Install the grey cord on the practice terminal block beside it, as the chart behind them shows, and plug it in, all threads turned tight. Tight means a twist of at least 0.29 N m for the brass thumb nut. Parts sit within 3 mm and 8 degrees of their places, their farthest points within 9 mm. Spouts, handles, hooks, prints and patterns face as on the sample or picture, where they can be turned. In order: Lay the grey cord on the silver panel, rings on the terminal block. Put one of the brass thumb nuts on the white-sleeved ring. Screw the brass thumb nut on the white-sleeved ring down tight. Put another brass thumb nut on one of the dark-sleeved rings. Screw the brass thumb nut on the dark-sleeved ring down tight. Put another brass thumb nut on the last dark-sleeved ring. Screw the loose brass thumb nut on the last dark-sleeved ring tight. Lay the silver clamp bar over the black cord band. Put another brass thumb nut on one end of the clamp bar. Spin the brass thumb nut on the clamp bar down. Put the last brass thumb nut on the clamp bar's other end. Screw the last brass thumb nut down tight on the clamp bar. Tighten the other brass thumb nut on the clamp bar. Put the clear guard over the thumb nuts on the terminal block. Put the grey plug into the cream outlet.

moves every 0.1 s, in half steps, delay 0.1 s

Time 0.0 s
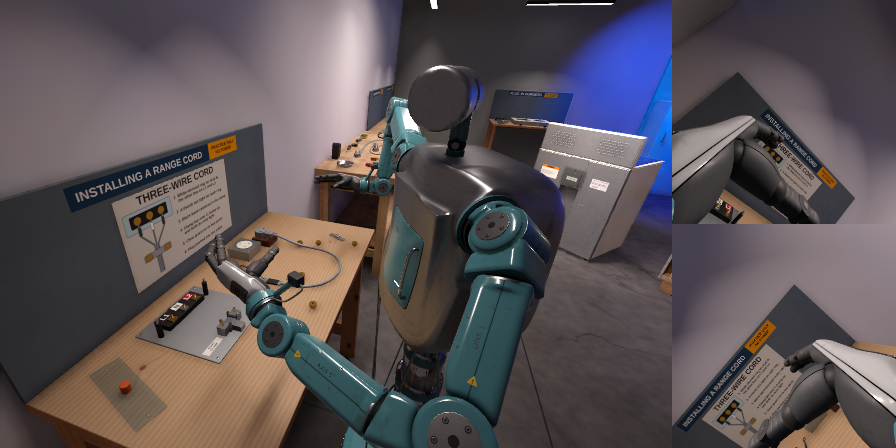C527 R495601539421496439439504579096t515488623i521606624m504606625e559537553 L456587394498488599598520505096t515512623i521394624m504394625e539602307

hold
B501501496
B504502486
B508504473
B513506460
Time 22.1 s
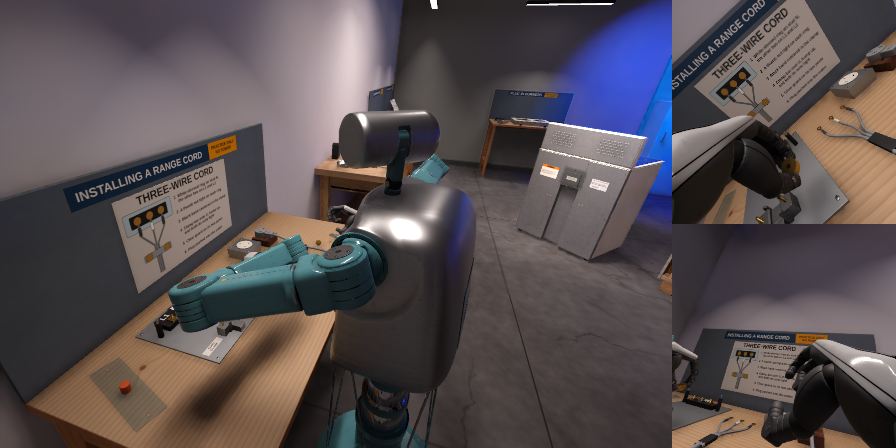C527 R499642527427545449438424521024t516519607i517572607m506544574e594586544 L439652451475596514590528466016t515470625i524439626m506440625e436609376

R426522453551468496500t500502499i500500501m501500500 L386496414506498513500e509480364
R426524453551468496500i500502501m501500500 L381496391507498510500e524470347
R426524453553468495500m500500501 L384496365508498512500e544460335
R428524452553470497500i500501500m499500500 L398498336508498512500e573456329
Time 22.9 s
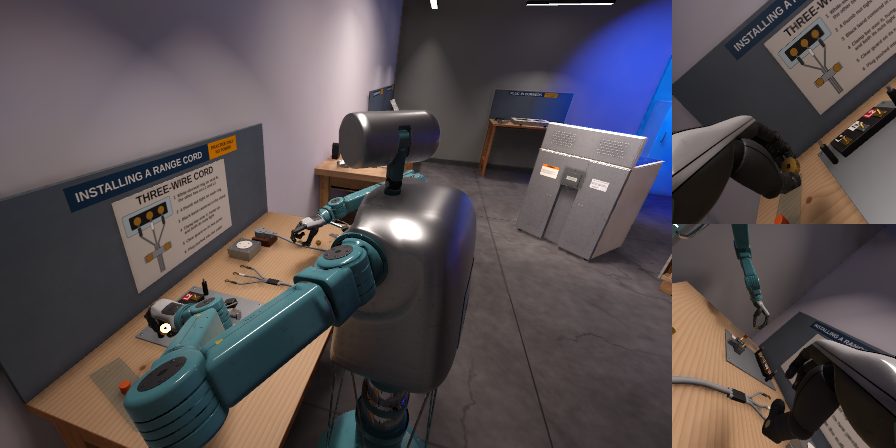C527 R468653507451582471444444439022t517521606i517572608m506544574e571603548 L399651393458588522584547472016t515470625i524439626m506440625e456594313

R429526450553468497500 L524496347508498512500
R430528452553470497500 L532498372506498513500
R433530455549472496500 L531498391506498513500t503484495i497513495m500504499e592474467
R441536461543478496500 L526498411507498510500e581492477
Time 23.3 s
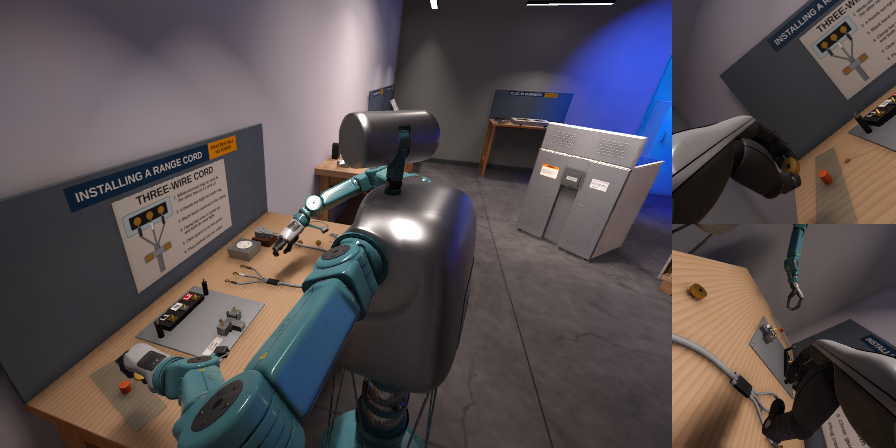C527 R453660498457590493460474412022t517521606i517572608m506544574e545597548 L403650362450583526580556476016t515470625i524439626m506440625e480583297

R451542468535482498500 L522496425507498510500e568500484
R461548474525486499500 L515498444505500509500e551502489
R471554479516490497500 L507498458504500507500
R477548484510494499500 L502498477
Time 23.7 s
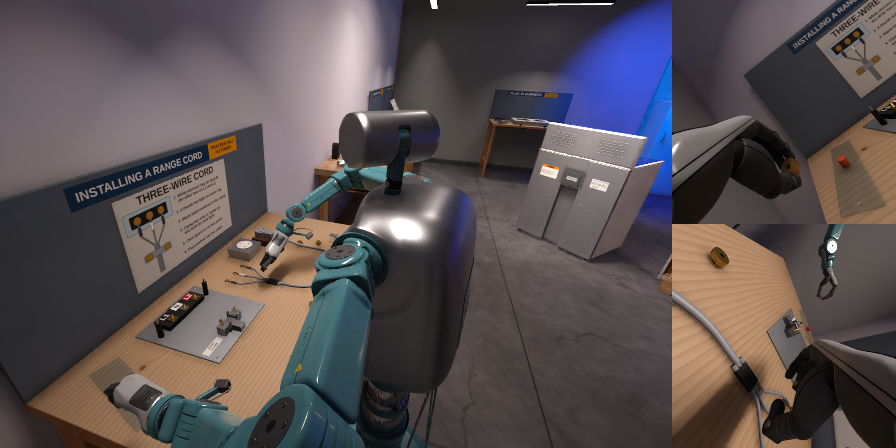C527 R443669492459591508472496404022t517521606i517572608m506544574e525591541 L407649348444578529576562479016t515470625i523439626m506440625e495583293

R484538488506496500500 L500500492
R492520494
hold
hold
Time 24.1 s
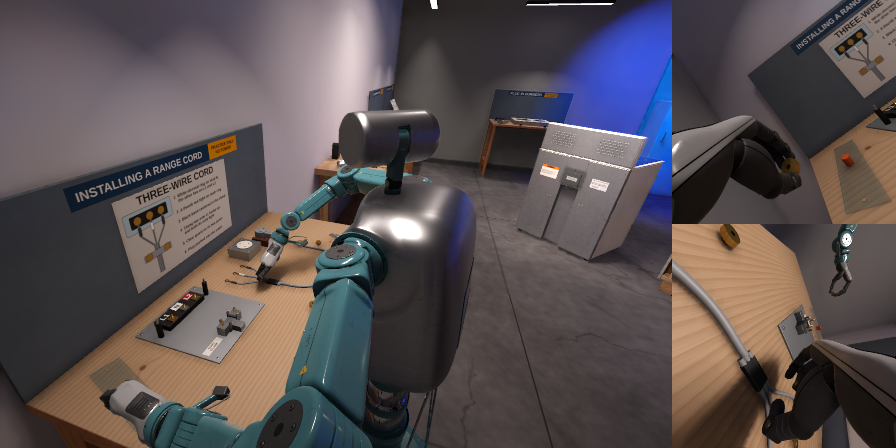C527 R440676490459591511474500403022t517521606i517572608m506544574e518595536 L407649346444577530575563480016t515470625i523439626m506440625e497583293

hold
R501506502
R503512503 Lt502483495m500503499
R503518503
R503520503
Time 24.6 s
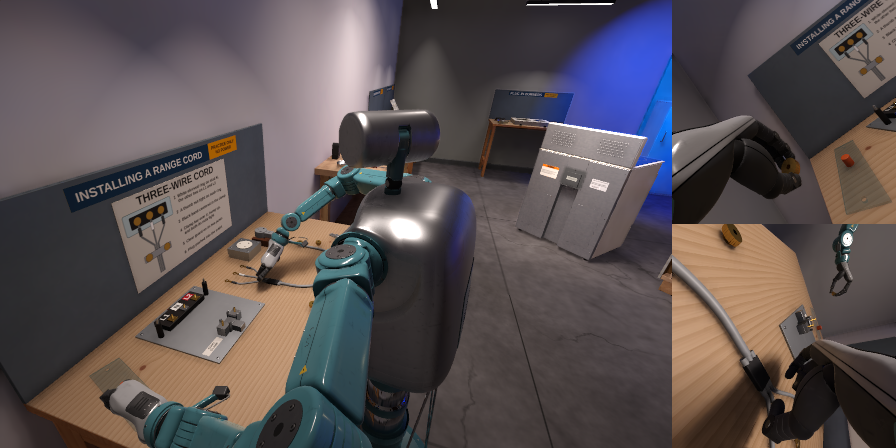C527 R440677490459591510474500403022t517521606i517572608m506544574e519596537 L407649346444577530575563480016t515470625i523439626m506440625e497583293

R503520503502502499500
R501518502
R500516500500500500500
R500512500
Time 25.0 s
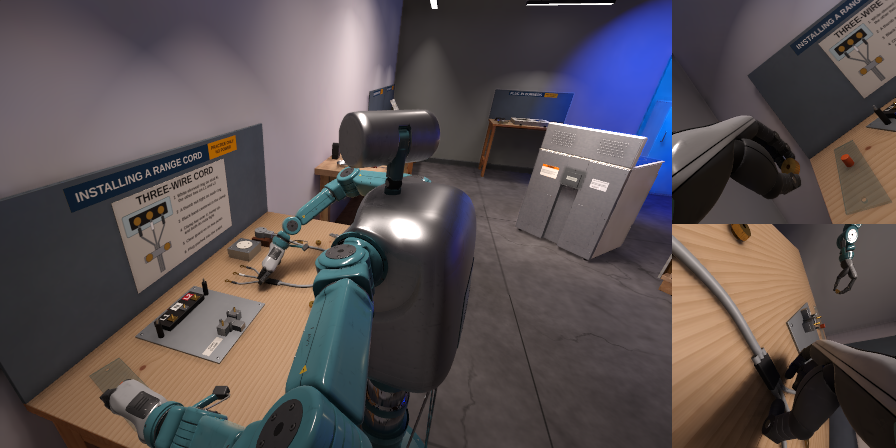C527 R441681491460591512473500404022t517521606i517572608m506544574e518598536 L407649346444577530575563480016t515470625i523439626m506440625e497583293

R501508502
hold
hold
Rt500502500i500497500
Rt500504500i500495500
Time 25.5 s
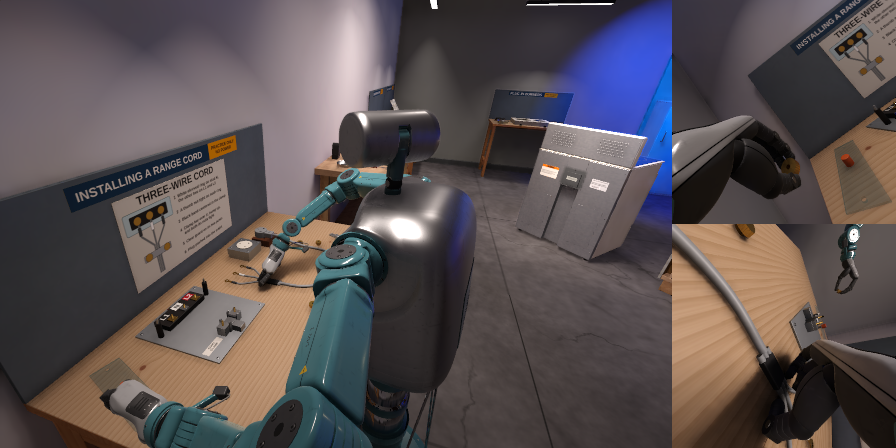C527 R441682491459591511474500404022t517521606i517572607m506544574e519600536 L407649346444577530575563480016t515470625i523439626m506440625e497583293

hold
Rt501504500i501495500
Ri501495500
hold
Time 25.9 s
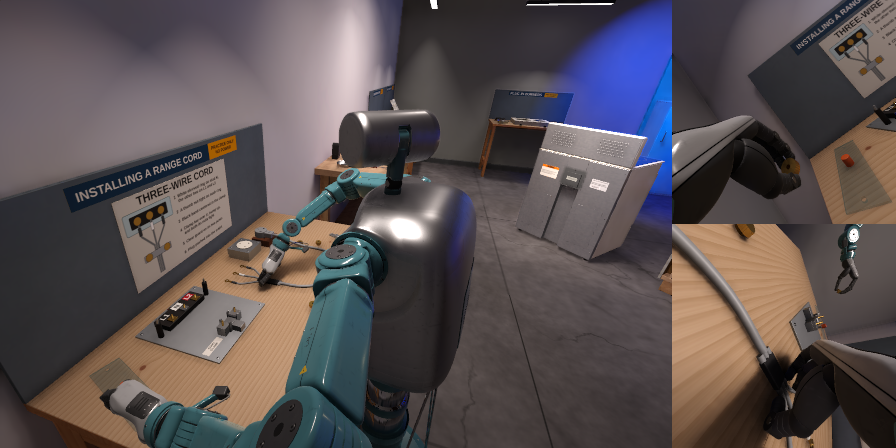C527 R441682491459591511474500404015t517525606i517568607m506544574e519600536 L407649346444577530575563480016t515470625i523439626m506440625e497583293

Rt500502501i500496501
Rt500503501i500501501
Rt500503500
Rt500501499i500497499
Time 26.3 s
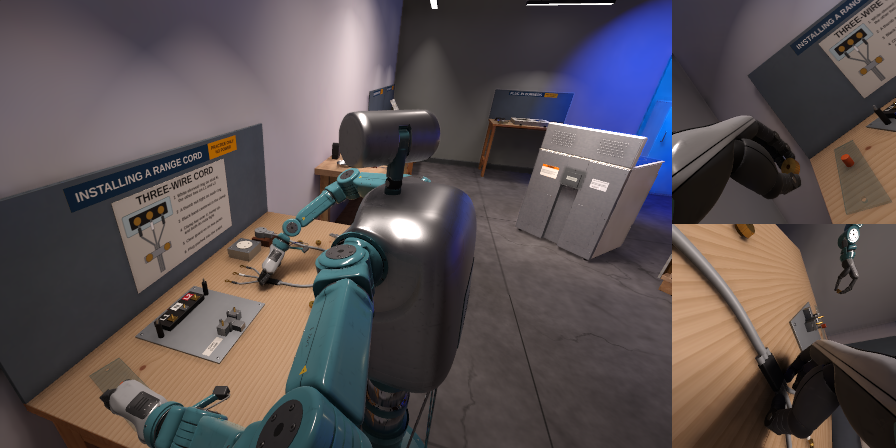C527 R441682491459591511474500404011t517528607i518564608m506543574e519600536 L407649346444577530575563480016t515470625i523439626m506440625e497583293

Rt500504498i501493498m500500497
Rt501508496i502489496 Lt501484495i499512496
Rt501510496i502489496m501500497
Rt501510496m501500497
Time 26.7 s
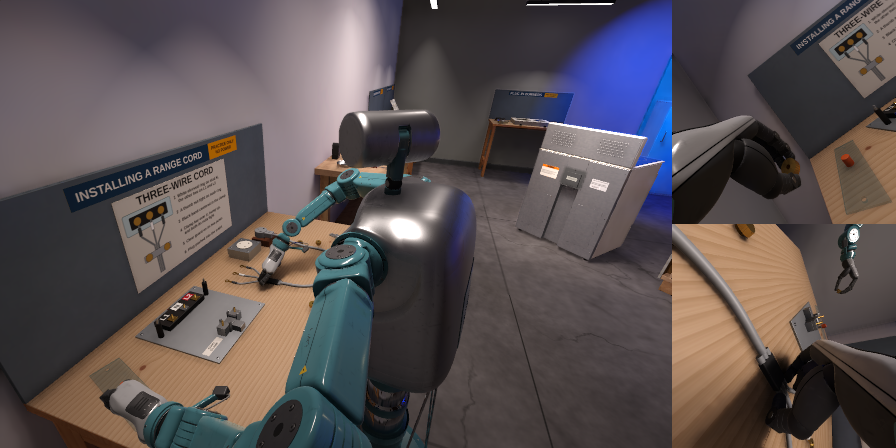C527 R441682491459591511474500404009t517529606i518563607m506543572e519600536 L407649346444577530575563480016t514470625i523439626m506440625e497583293

Ri502489496m500500497
Rt501510496m500500497
Rm500500497
R500500500t501510495m500500497 Lt504484495
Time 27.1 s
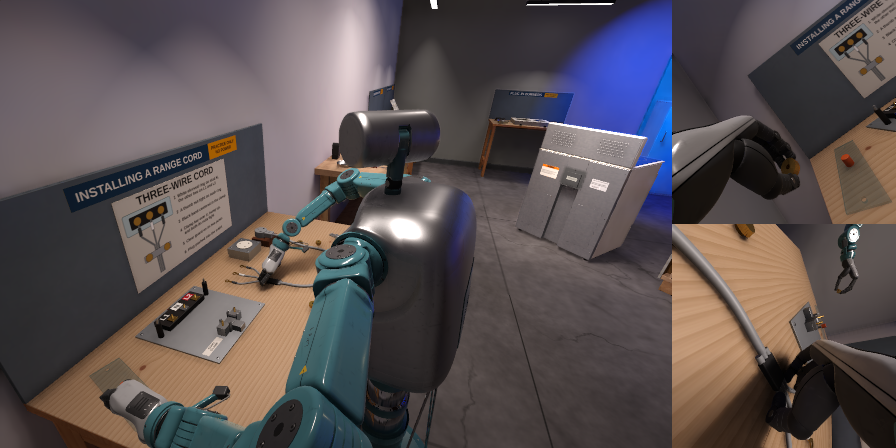C527 R441682491459591511474500404008t518530606i519563607m506544568e519600536 L407649346444577530575563480016t513470624i524439626m506439626e497583293

R502492499
R502482499i501488495m500500497
R499466498t500507497i500491496
R498454494t500505498i500493497m500501498
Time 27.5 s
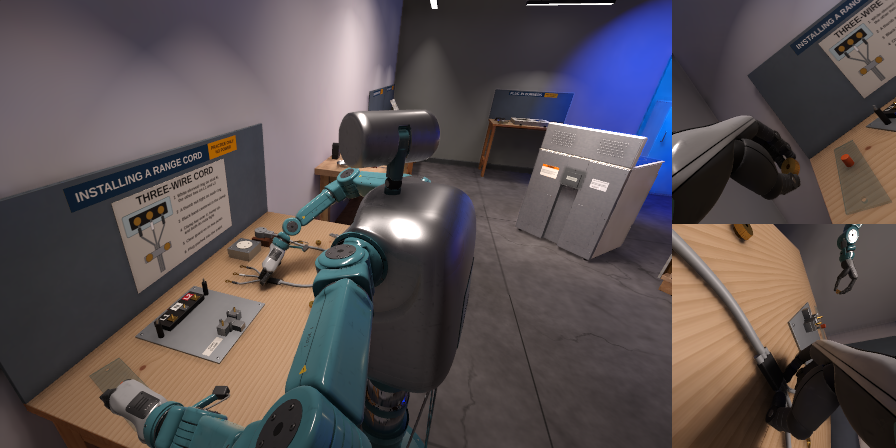C527 R441681491459591511474500404008t518530606i519563608m506544565e519599536 L407649346444577530575563480016t514470624i524439626m506439625e497583293

R495438491500502500500
R494430485t501507497i502492497m500501499
R490428474500504500500t501508496i502491496
R486432460499504498500t501509496i502490496e472422477
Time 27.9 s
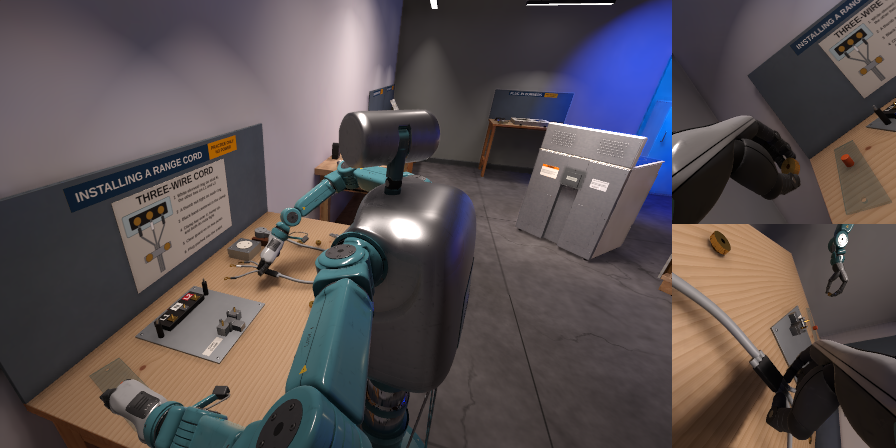C527 R440669489459591512473500404009t517530607i518563608m506545563e518589537 L407649346444577530575563480016t514470624i524439626m506439625e497583293

R480444445499506498500t501510495i501489495e459422460
R475460434499508498500t502511495i502488494e448432442
R471476423499508498500e441438425
R468484418499508498500e437440404
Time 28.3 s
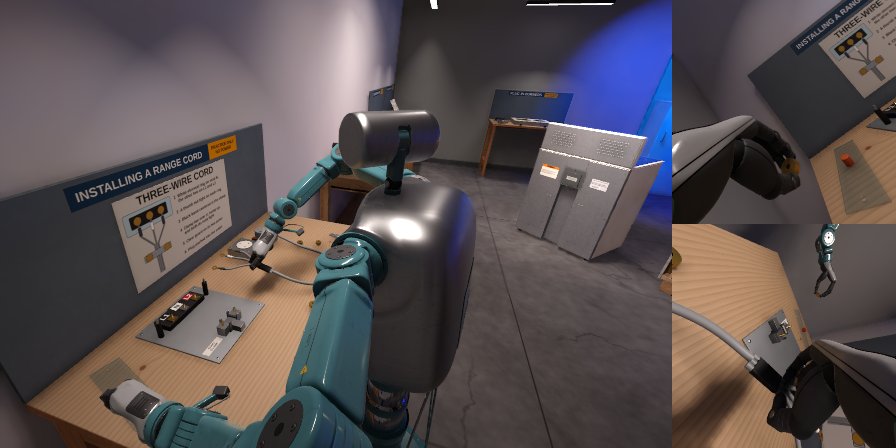C527 R436657479461591513469500405009t517530607i518563608m506545562e510574529 L407649346444577530575563480016t514470624i524439626m506439625e497583293

R467494414499510498500e440446393 Lt504484496i497513496m500504498
R467500414500510500500
R467506416498510499500
R466512418498510499500
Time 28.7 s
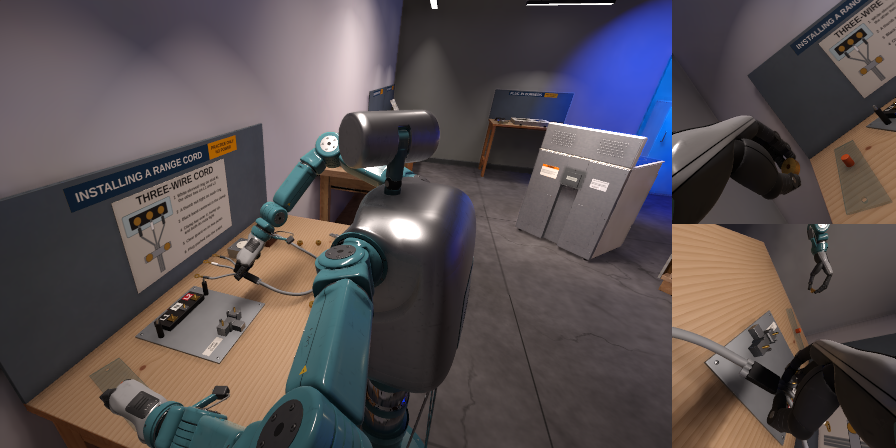C527 R429656461462591515463500407009t516530607i520563608m506545562e497563507 L407649346444577530575563480016t514470625i524439626m506440625e497583293

R466518420499512498500e468506397
R469518423500510500500
R477514442500508500500
R485512463500506500500
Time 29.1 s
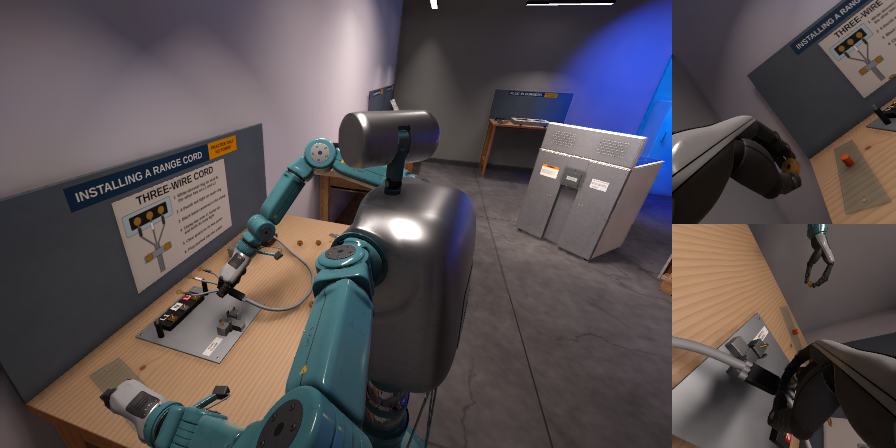C527 R422659445465592518456500410009t516530607i520563608m506545562e490564486 L407649346444577530575563480016t515471625i524439626m506440625e497583293

R488512474498506501500
R491512476498506501500
R492514479e495514476
R493514483e496516485
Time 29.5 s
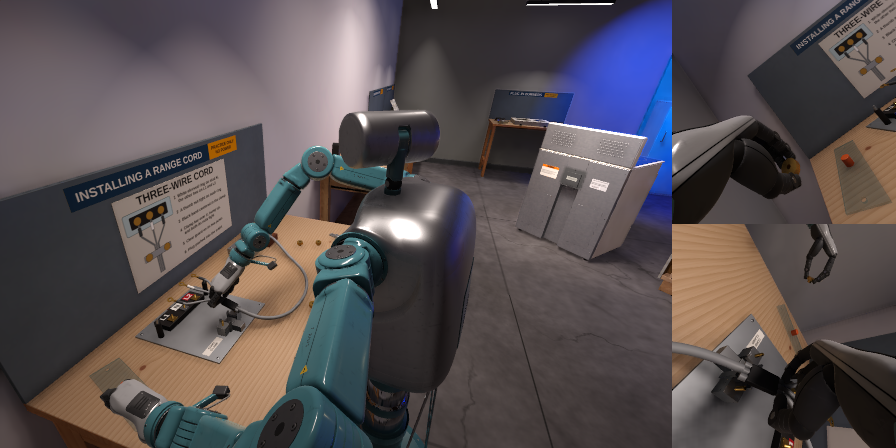C527 R419662438465592518453500412009t515530607i520562608m506545562e489567478 L407649346444577530575563480016t515471625i524439626m506440625e497583293

R495516489500504500500e495522497 Le499498498
R498518492e496522501 Le500500500
R498524494e495526504 Le502500499
R501522496
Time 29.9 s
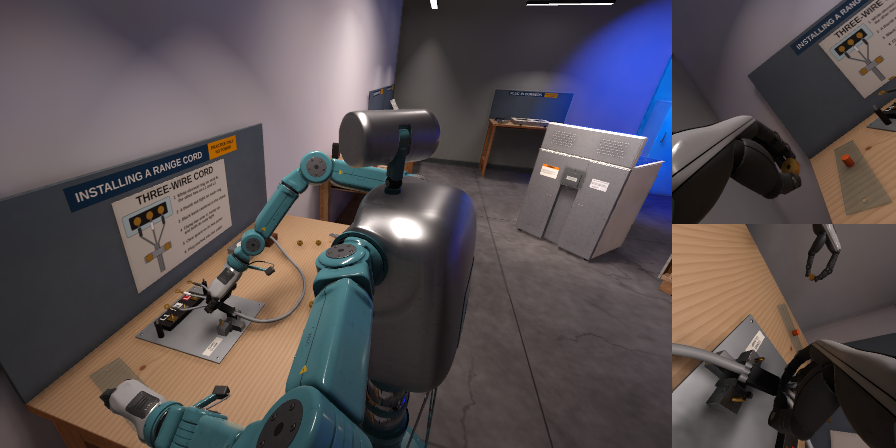C527 R418664436465592519452500412009t515530607i520562608m506545562e488570476 L407649346444577530575563480016t515471625i524439626m506440625e497583293

hold
hold
R500500500
hold
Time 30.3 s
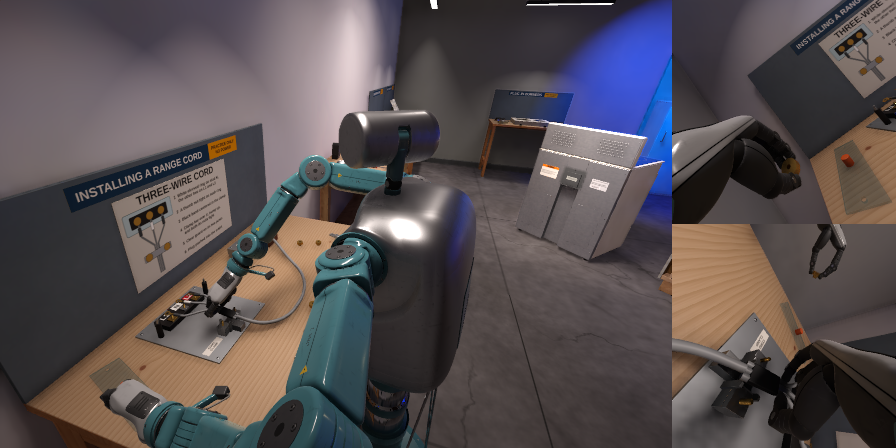C527 R418667435466592519451500413009t515530607i520562608m506545562e487573477 L407649346444577530575563480016t515471625i524439626m506440625e497583293

hold
hold
hold
hold
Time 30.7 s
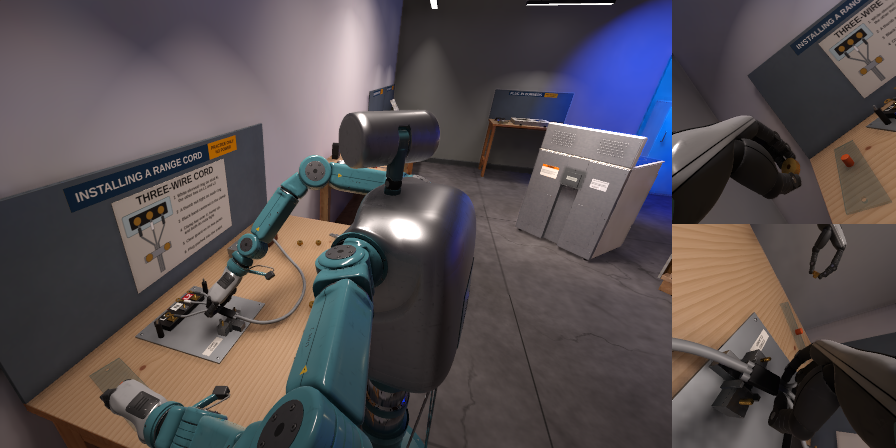C527 R418667435466592519451500413009t515530607i520562608m506545562e487573477 L407649346444577530575563480016t515471625i524439626m506440625e497583293

Li498512495m500502499
hold
hold
hold
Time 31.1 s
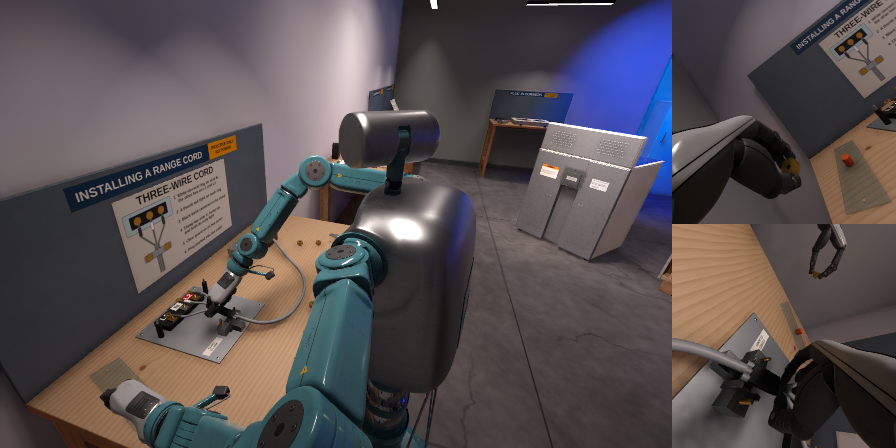C527 R418667435466592519451500413009t515530607i520562608m506545562e487573477 L407649346444577530575563480016t515471625i524439626m506440625e497583293

hold
hold
hold
hold
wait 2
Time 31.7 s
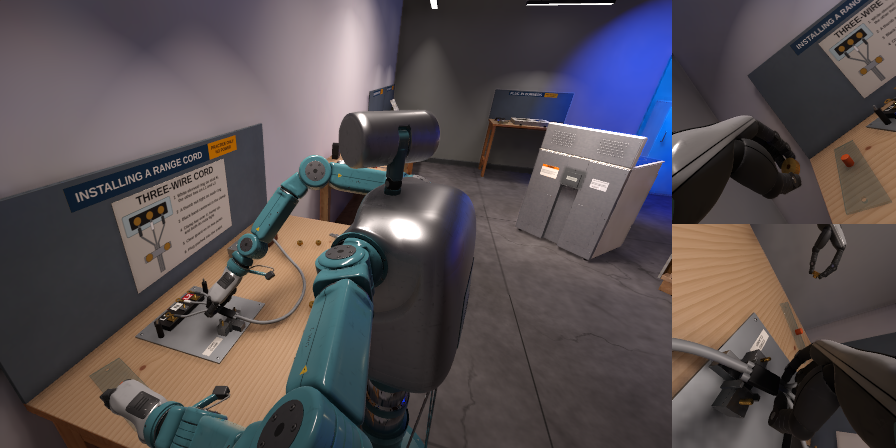C527 R418667435466592519451500413009t515530607i520562608m506545562e487573477 L407649346444577530575563480016t515470625i524439625m506439625e497583293

hold
hold
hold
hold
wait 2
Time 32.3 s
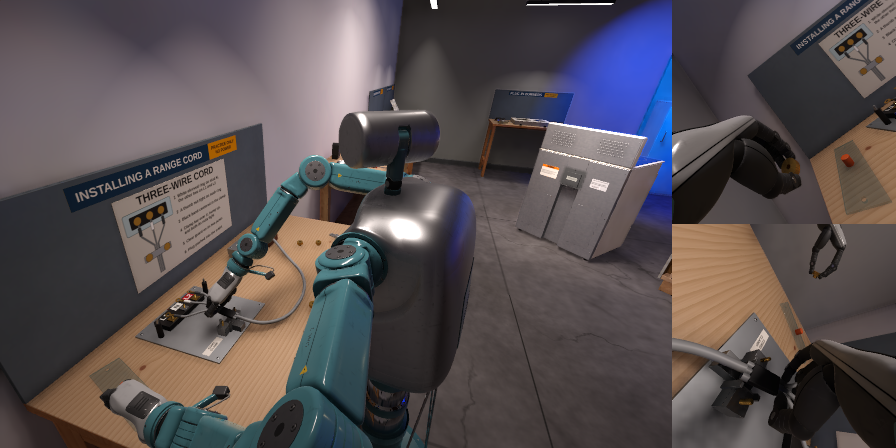C527 R418667435466592519451500413009t515530607i520562608m506545562e487573477 L407649346444577530575563480016t515470625i524439625m506439625e497583293

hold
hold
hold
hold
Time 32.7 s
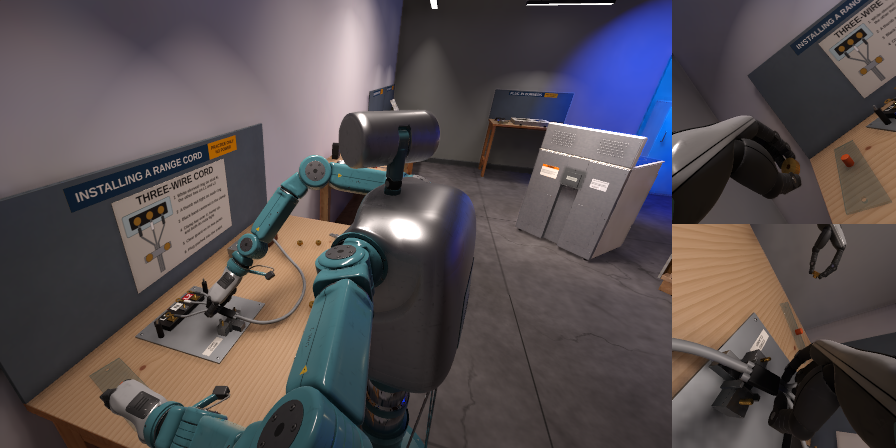C527 R418667435466592519451500413009t515530607i520562608m506545562e487573477 L407649346444577530575563480016t515470625i524439625m506439625e497583293

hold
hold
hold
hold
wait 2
